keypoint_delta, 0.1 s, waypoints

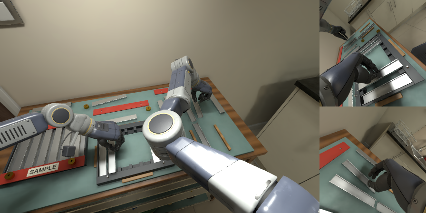R 187 522 546, 0 100 -1, 95 0 30, 10, tips 15 34 124, 24 59 125, 7 59 126, -10 40 66, -22 39 60. L -172 537 296, 0 100 0, -97 0 -25, 0, tips 15 -40 124, 24 -52 125, 6 -53 125, -10 -43 56, -22 -42 51. Base. Camera 1456, 0 72 69, 100 0 0

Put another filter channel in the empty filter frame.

R514512513494500507506500497t500499500i500500500m500501500r500500500l501500499 L500499500496500498504501501t501488496i499505498m500505498r500500500l501502501 B501499500
